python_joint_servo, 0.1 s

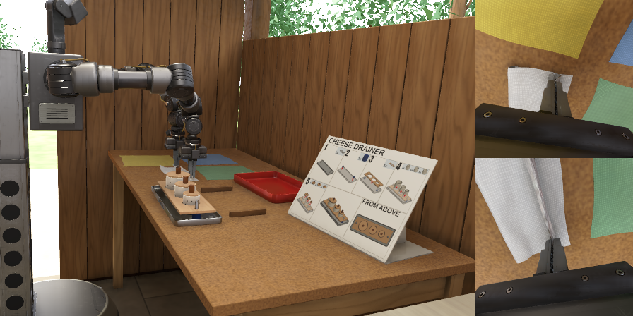R joints 95 9 -121 81 -61 9 -106, 565 -115 25, 0 0 -100, 100 -1 0, 2. L joints 94 8 -120 81 -62 9 74, 561 106 26, 0 0 -100, 100 -1 0, 2. Torso joints 715. Base. Camera 21 -1816 458, 40 90 -19, 92 -39 6
right.servo_j([1.656, 0.155, -2.111, 1.413, -1.058, 0.164, -1.858])
right.gripper.move(0.002)
left.servo_j([1.648, 0.142, -2.089, 1.417, -1.077, 0.153, 1.286])
left.gripper.move(0.002)
torso.move(0.715)
base.move(0.000, 0.000, 0.000)

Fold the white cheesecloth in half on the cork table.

right.servo_j([1.652, 0.158, -2.110, 1.429, -1.057, 0.152, -1.848])
right.gripper.move(0.000)
left.servo_j([1.644, 0.146, -2.088, 1.431, -1.077, 0.143, 1.294])
left.gripper.move(0.000)
